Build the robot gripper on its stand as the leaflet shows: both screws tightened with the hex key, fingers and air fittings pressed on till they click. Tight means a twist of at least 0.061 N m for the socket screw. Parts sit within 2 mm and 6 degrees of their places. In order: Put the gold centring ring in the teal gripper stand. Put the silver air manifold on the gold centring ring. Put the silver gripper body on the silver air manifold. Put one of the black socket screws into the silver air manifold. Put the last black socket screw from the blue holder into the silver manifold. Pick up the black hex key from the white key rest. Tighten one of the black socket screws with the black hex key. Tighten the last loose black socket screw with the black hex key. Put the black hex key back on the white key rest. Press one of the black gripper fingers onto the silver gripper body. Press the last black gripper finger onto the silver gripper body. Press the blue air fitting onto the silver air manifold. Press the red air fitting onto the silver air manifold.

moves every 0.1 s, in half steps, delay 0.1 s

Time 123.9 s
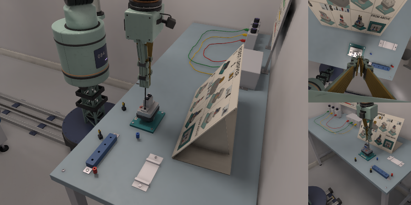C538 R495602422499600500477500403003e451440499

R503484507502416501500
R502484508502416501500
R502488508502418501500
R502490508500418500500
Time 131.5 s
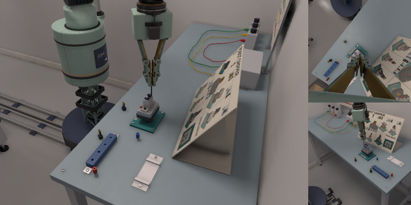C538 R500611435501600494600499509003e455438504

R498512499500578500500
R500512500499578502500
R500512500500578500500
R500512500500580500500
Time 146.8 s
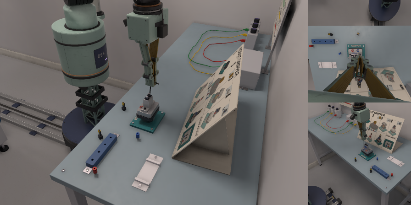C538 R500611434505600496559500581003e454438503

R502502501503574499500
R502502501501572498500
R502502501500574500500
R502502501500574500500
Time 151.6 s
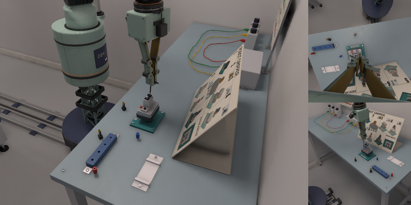C538 R500610434505600497561500579003e454438504

R500500500500426500500
R500500500500424500500
R500502500500422500500
R498500499500422500500
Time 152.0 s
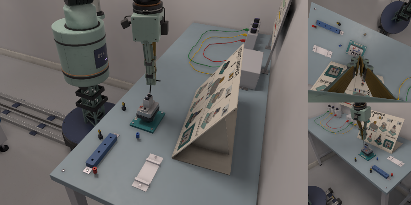C538 R500610434506600500509500600003e453438503

R499500497500432500500
R500500500500460500500
hold
hold
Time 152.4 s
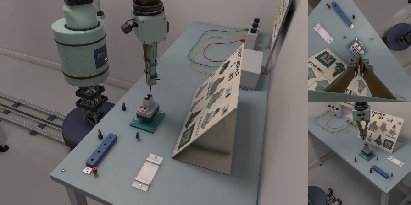C538 R500610434505600502470500595003e453439501

R500498500500500500500
hold
hold
R500506500
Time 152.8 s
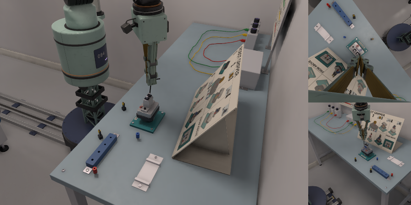C538 R500610434505600502470500595003e453439501

R500512500
hold
hold
R500502500500532500500
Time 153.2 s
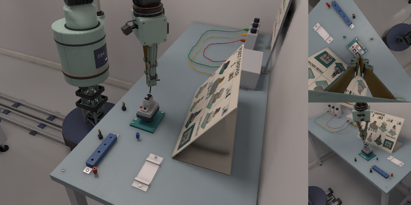C538 R500611434505600502470500595003e454440501

R500502500500564500500
R500502500500578500500
R499502502500578500500
R500502500500576500500
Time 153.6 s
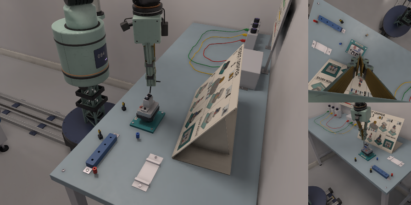C538 R500611434506600499514500599003e453439502

R500502500500576500500
R500502500501574498500
R501502503501574498500
R501502503500574500500
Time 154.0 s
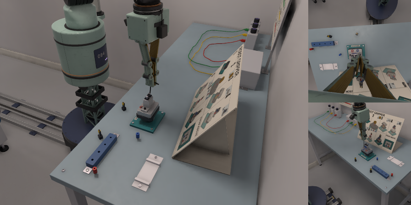C538 R500611434505600496564500577003e454438503

R502502501502572501500
R502502501502572501500
R500502500502574501500
R502502501500574500500
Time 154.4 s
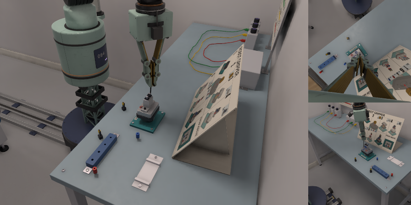C538 R500611434502600495595500532003e455438504

R501504498500574500500
R501502498499572497500
R500502500499574497500
R502504501498576499500
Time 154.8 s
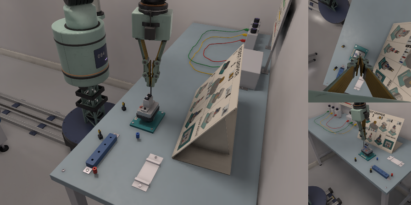C538 R500611434499600494598500479003e456439504

R503504499500576500500
R503504499500576500500
R503504499501580498500
R503504499498582499500
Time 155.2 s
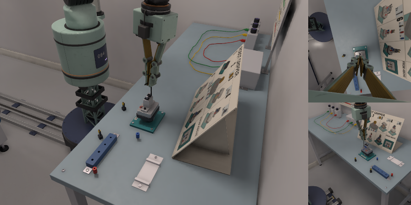C538 R500611434495600496570501429003e458440504

R501504498498582499500
R501504498498584499500
R502504497498584499500
R502504497498586499500
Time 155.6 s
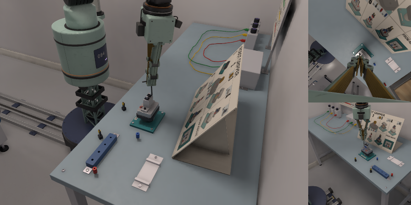C538 R500611434494600500516501401003e459441502

R502504497498586499500
R501504498497588498500
R502504497496592500500
R500504496497584501500
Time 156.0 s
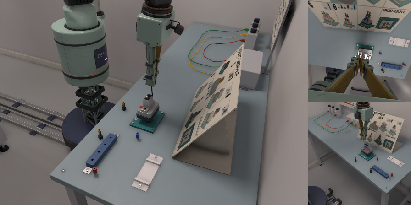C538 R500611434494600503454500411003e459442500

R499504494498560499500
R498502496499532497500
R498496499498508499500
R499490497496484502500
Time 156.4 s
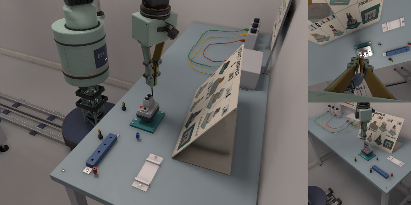C538 R500611434497600506424502435003e458442499

R500490500496448502500
R500494500496420502500
R498500499499410502500
R500500500499410502500
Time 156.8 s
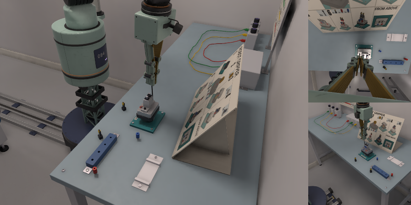C538 R500610434495600502457500410003e458441501

R498500499499410502500
R499500502499414502500
R499500502499416502500
R499500502501416503500
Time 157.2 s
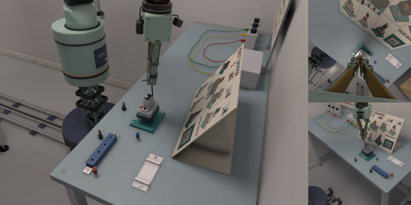C538 R500610434495600498520499402003e458440503

R499500502501416503500
R500500500502418501500
R497500501502418501500
R498498499500420500500
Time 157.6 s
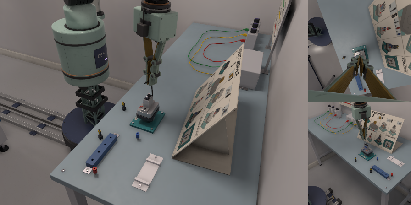C538 R500610434497600495573499432003e458439504

R500498500499424502500
R500500500499424502500
R500502500499426502500
R498500499500426500500
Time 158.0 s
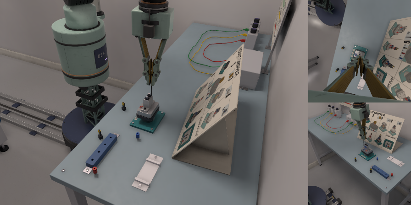C538 R500610434499600494599500483003e456438505

R500500500500426500500
R498500499500426500500
R500500500500428500500
R500500500500428500500
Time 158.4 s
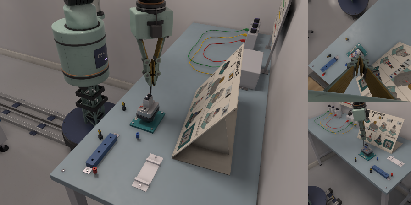C538 R500610434502600494593500537003e455438505

R500500500500426500500
R498500499501426498500
R498500499501426498500
R500502500501426498500
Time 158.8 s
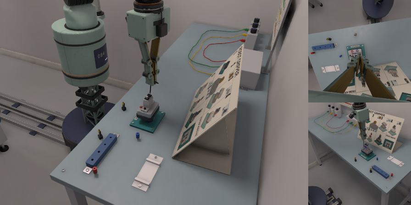C538 R500610434505600497560500580003e453438504

R500502500500424500500
R500500500500424500500
R500500500500422500500
R501500498500422500500
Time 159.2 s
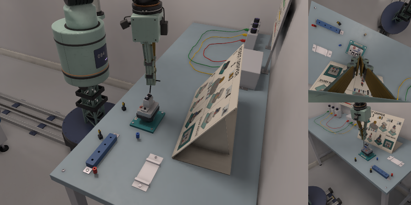C538 R500610434506600500508500600003e453438502

R501500498500422500500
R500500500500420500500
R500500500500418500500
R500500500500416500500
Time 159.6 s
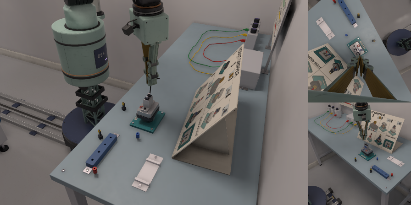C538 R500610434505600503451500587003e453440501

R501500498500414500500
R500500500500414500500
R500502500500418500500
R500500500500444500500
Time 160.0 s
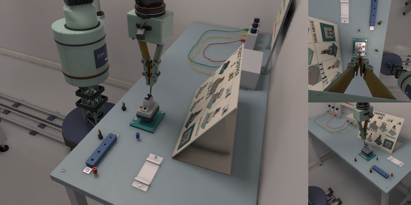C538 R500610434502600506409500542003e455441499

hold
hold
R500500500498500499500
hold
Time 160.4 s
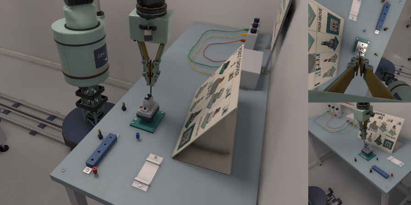C538 R500610434501600506403500526003e455441499

hold
R500506500
R500510500
R500510500
